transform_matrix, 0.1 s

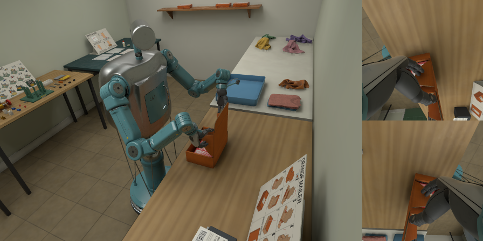R 499 -115 969, 37 86 -35, -34 -22 -91, 71, tips 15 4 124, 21 90 125, 4 90 125. L 494 130 971, 40 -85 -34, 34 -20 92, 71, tips 16 -4 124, 21 -90 126, 4 -90 125. Base. Camera 864 -958 1686, -43 71 -55, 88 46 -9
right matrix: 0.865 -0.339 0.371 0.499 -0.457 -0.222 0.862 -0.115 -0.210 -0.914 -0.347 0.969; gripper: 0.071; thumb: 0.015 0.004 0.124; index: 0.021 0.090 0.125; middle: 0.004 0.090 0.125
left matrix: 0.849 0.340 0.405 0.494 0.487 -0.204 -0.849 0.130 -0.206 0.918 -0.339 0.971; gripper: 0.071; thumb: 0.016 -0.004 0.124; index: 0.021 -0.090 0.126; middle: 0.004 -0.090 0.125
base: 0.000 0.000 0.000

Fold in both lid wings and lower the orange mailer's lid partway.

right matrix: 0.890 -0.296 0.347 0.504 -0.404 -0.160 0.901 -0.133 -0.211 -0.942 -0.262 0.972; thumb: 0.017 0.004 0.124; index: 0.021 0.089 0.125; middle: 0.003 0.090 0.125
left matrix: 0.876 0.295 0.382 0.498 0.435 -0.142 -0.889 0.147 -0.208 0.945 -0.253 0.974; middle: 0.003 -0.091 0.125
